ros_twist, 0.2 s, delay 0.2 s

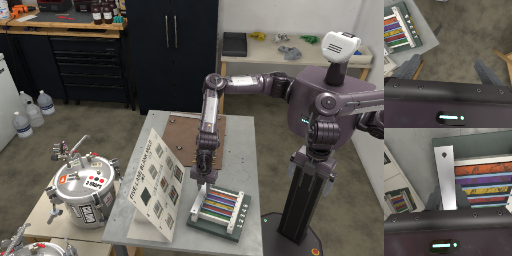R 541 -278 92, -1 1 -100, -33 94 1, 28. L 511 122 404, 0 0 -100, 0 100 0, 110. Base. Camera 1259 276 1162, -59 -51 -62, -65 76 -1

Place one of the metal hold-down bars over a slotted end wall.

right_twist: {linear: {x: 0.003, y: -0.002, z: -0.023}, angular: {x: 0.00, y: 0.00, z: 0.00}}
right_gripper: {position: 0.000}
left_twist: {linear: {x: 0.000, y: 0.000, z: 0.000}, angular: {x: 0.00, y: 0.00, z: 0.00}}
left_gripper: {position: 0.110}
cmd_vel: {linear: {x: 0.000, y: 0.000}, angular: {z: 0.00}}
